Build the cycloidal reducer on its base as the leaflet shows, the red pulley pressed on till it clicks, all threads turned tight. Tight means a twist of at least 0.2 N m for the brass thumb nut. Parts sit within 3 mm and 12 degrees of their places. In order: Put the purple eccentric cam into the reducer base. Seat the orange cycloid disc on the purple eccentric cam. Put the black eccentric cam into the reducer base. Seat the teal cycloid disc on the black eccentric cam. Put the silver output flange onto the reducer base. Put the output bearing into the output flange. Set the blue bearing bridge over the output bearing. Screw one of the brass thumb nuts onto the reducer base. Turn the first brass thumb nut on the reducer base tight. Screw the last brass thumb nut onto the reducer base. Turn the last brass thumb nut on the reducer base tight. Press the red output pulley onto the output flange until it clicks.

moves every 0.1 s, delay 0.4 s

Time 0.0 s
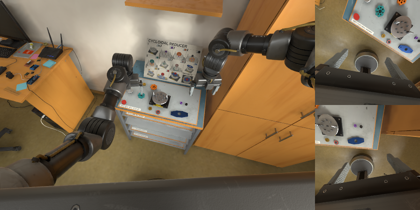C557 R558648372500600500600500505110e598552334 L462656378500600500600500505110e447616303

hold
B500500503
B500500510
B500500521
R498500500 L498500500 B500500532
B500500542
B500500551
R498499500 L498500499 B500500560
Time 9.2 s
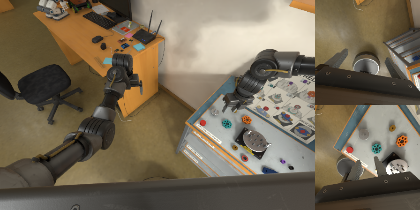C557 R592654346500600501599500515038e629553314 L462656378500600500600500505110e447616303

R550508459500496500500
R550507461500496500500
R551508461500496500500
R550511461500495500500
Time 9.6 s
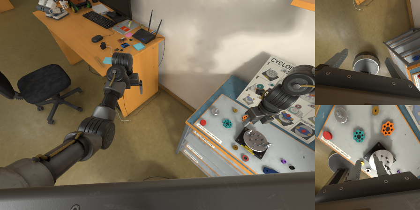C557 R613656329500600500598500522038e645553294 L462655378500600500600500505110e447616303

R549515461500495500500
R546524463500496500500
R540532469500496500500
R532535475500496499500
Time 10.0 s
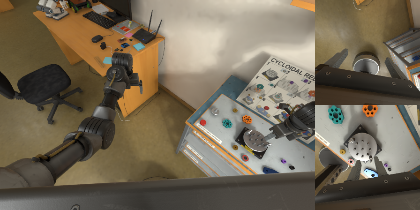C557 R634659313500600500596500528038e655553272 L462655378500600500600500505110e447616303

R524534482500497499500
R513525490
R505515496
R500507499
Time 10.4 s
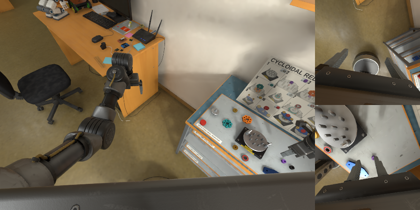C557 R652670298499600500594501534038e658553259 L462655378500600500600500505110e447616303

hold
hold
hold
R501506500
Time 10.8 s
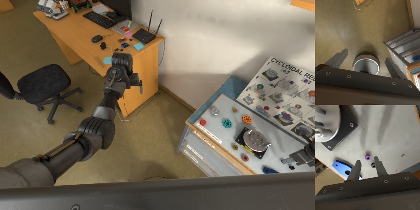C557 R657680294500600500593500536038e657557262 L462655378500600500600500505110e447616303

R502513500
R501515501
R500513500
R499508500e498506502
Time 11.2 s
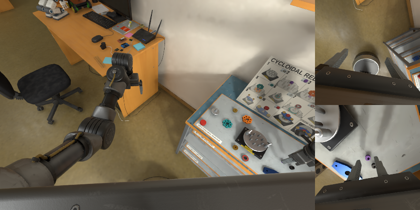C557 R657680294500600500594500535038e657557262 L462655378500600500600500505110e447616303

R500502499
hold
R500499501501500500462
hold
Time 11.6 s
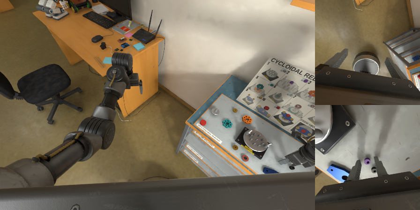C557 R658686294500600500593500536038e656560266 L462655378500600500600500505110e447616303

hold
hold
hold
hold
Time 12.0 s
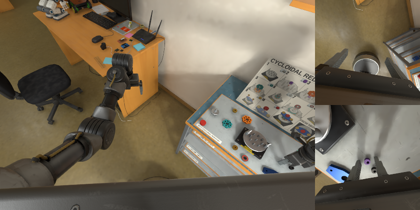C557 R658687295500600500594500535038e656561266 L462656378500600500600500505110e447616303

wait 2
R499494500
R499486500500497500500
R495476504500484500500
R489470508500469500500
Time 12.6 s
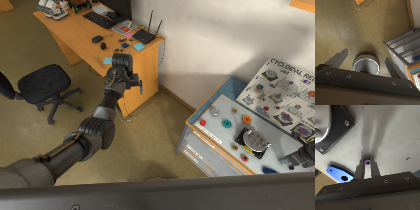C557 R658687295500600500594500535017e656561266 L462656378500600500600500505110e447616303

R485470512500458500500
R483474513499451500500
R482475514499448499500
R481476514500448499500
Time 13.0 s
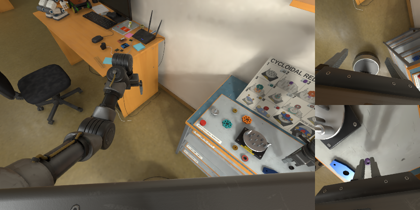C557 R656680296500600501587500549017e657558263 L462656378500600500600500505110e447616303

R481478514500448500500
R481480515500447500500
R479484516500447500500
R477488517499447500500
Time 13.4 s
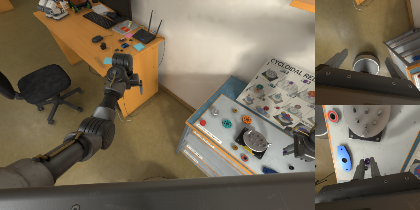C557 R649669301501600500534500594017e658554260 L462656378500600500600500505110e447616303

R476494518499448500500
R476499519500448500500e495501525
R477505518500448500500
R479509517500449500500
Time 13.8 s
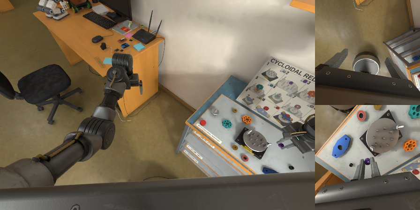C557 R641661307500600500460500591017e658554261 L462656378500600500600500505110e447616303

R483518511500454500500
R489522508501463500500
R495519504501478500500
R498513501500491500500
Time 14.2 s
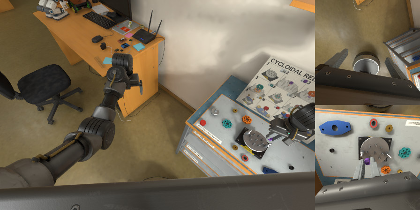C557 R631661315500600500408500538017e656554271 L462656378500600500600500505110e447616303

R500506499500498500500
hold
hold
hold
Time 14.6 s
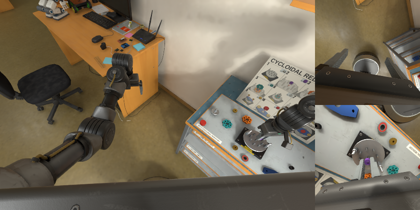C557 R627669318500600500400500495017e652558279 L462656378500600500600500505110e447616303

R499502500
R498504501
R499505500
R500505500
R500504500
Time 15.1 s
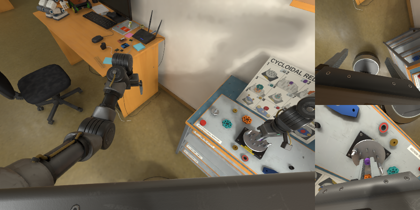C557 R627670318500600500400500494017e652559280 L462656378500600500600500505110e447616303

R500503500
R500502500
hold
hold
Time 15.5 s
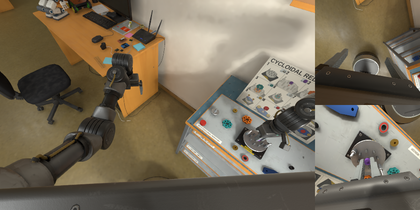C557 R627672318500600500400500494017e652560281 L462656378500600500600500505110e447616303

hold
R500503500
R500506500
R500508500
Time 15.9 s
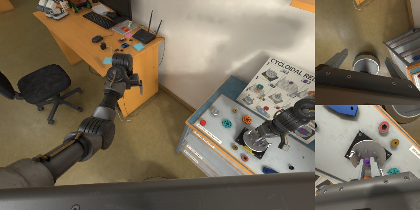C557 R627673318500600500400500494017e651561281 L462656378500600500600500505110e447616303

R500508500
R500506500
R500503500500500500510
R500501500500500500507
hold
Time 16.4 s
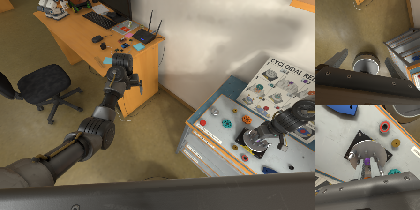C557 R627675318500600500400500494017e651562282 L462656378500600500600500505110e447616303

hold
hold
hold
hold
